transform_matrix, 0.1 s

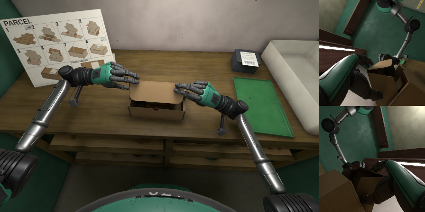R 461 -59 133, 45 87 -19, -36 37 86, 77, tips 13 4 125, 24 93 126, 6 98 125, -10 41 61, -22 40 55. L 476 134 155, 21 -83 -51, 29 55 -78, 80, tips 15 1 124, 24 -94 125, 6 -94 125, -10 -40 66, -22 -39 59. Base. Head 3 50. Camera 107 4 540, 58 4 -82, 6 -100 0
right matrix: -0.820 -0.357 0.446 0.461 0.314 0.370 0.874 -0.059 -0.478 0.858 -0.191 0.133; gripper: 0.077; thumb: 0.013 0.004 0.125; index: 0.024 0.093 0.126; middle: 0.006 0.098 0.125; ring: -0.010 0.041 0.061; little: -0.022 0.040 0.055
left matrix: -0.934 0.288 0.212 0.476 -0.018 0.555 -0.832 0.134 -0.357 -0.781 -0.513 0.155; gripper: 0.080; thumb: 0.015 0.001 0.124; index: 0.024 -0.094 0.125; middle: 0.006 -0.094 0.125; ring: -0.010 -0.040 0.066; little: -0.022 -0.039 0.059
base: 0.000 0.000 0.000
head: 0.056 0.879

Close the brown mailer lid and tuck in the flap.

right matrix: -0.824 -0.325 0.464 0.460 0.331 0.388 0.860 -0.061 -0.460 0.863 -0.212 0.136; gripper: 0.061; thumb: 0.015 0.006 0.126; index: 0.024 0.091 0.126; middle: 0.006 0.093 0.125; little: -0.021 0.040 0.055
left matrix: -0.940 0.278 0.195 0.476 -0.001 0.572 -0.820 0.134 -0.340 -0.772 -0.537 0.153; thumb: 0.015 0.002 0.124; little: -0.021 -0.039 0.060
